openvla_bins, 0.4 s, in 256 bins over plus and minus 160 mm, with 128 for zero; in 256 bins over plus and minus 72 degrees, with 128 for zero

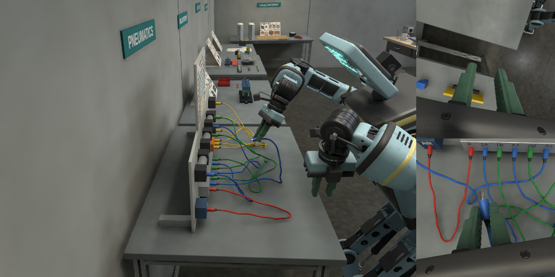R 191 -4 1279, -47 85 24, -23 -38 90, 13. L 298 138 875, 2 78 62, 100 -1 -1, 26. Base. Camera 761, -2 -91 -40

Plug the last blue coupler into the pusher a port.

71 148 156 128 151 139 1 128 128 128 128 128 128 61 128 128 128
